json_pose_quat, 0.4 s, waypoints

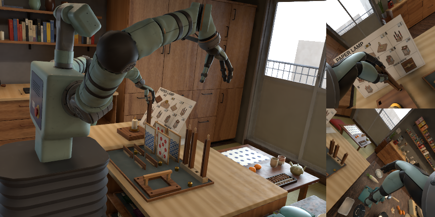R 379 -407 525, 0 0 -100, 100 0 0, 81, tips 13 -10 103, 18 89 104, 3 89 105. L 624 398 227, 2 -26 -97, -100 -7 0, 15, tips 11 -27 105, 19 -55 106, 3 -54 106. Base. Camera -240 -1074 664, 53 81 -27, 85 -53 8
{"right": {"position": [0.379, -0.407, 0.525], "rotation": [0.001, 0.708, 0.706, 0.000], "gripper": 0.081, "thumb": [0.013, -0.010, 0.103], "index": [0.018, 0.089, 0.104], "middle": [0.003, 0.089, 0.105]}, "left": {"position": [0.624, 0.398, 0.227], "rotation": [0.090, 0.724, -0.677, 0.096], "gripper": 0.015, "thumb": [0.011, -0.027, 0.105], "index": [0.019, -0.055, 0.106], "middle": [0.003, -0.054, 0.106]}, "base": [0.000, 0.000, 0.000]}

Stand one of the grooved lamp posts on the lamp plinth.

{"right": {"rotation": [-0.001, 0.707, 0.707, 0.000]}, "left": {"position": [0.624, 0.396, 0.227], "gripper": 0.001, "thumb": [0.012, -0.041, 0.101], "index": [0.018, -0.049, 0.105], "middle": [0.003, -0.048, 0.103]}}
